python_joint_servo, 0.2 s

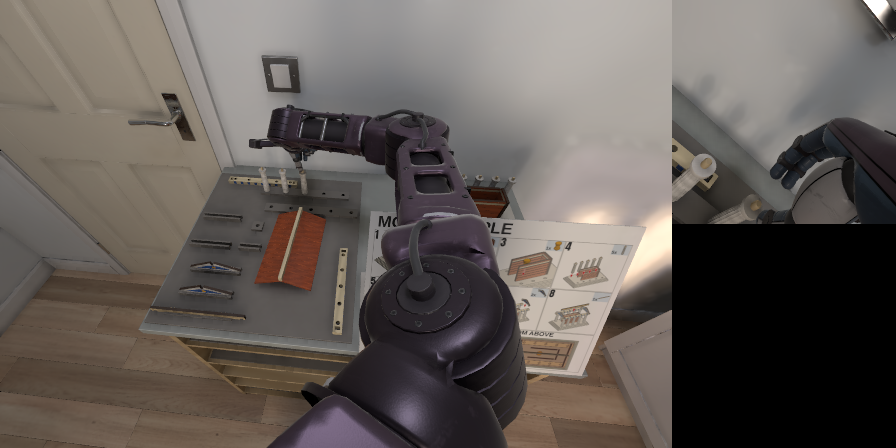R joints 61 68 -71 76 40 -71 80, 512 -529 125, 0 -9 -100, 47 -88 7, 25, tips 12 20 105, 20 58 106, 6 58 105, -9 34 56, -18 33 50. Torso joints 748. Base. Head -56 50. Camera 93 -68 614, 36 -53 -77, -83 -56 0
arm.servo_j([1.063, 1.183, -1.239, 1.334, 0.690, -1.237, 1.397])
arm.gripper.move(0.025)
arm.move_thumb(0.012, 0.020, 0.105)
arm.move_index(0.020, 0.058, 0.106)
arm.move_middle(0.006, 0.058, 0.105)
arm.move_ring(-0.009, 0.034, 0.056)
arm.move_little(-0.018, 0.033, 0.050)
torso.move(0.748)
base.move(0.000, 0.000, 0.000)
head.move(-0.981, 0.877)

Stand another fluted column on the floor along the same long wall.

arm.servo_j([1.054, 1.179, -1.241, 1.328, 0.686, -1.227, 1.405])
arm.move_thumb(0.012, 0.021, 0.105)
arm.move_little(-0.018, 0.033, 0.049)
head.move(-0.978, 0.876)
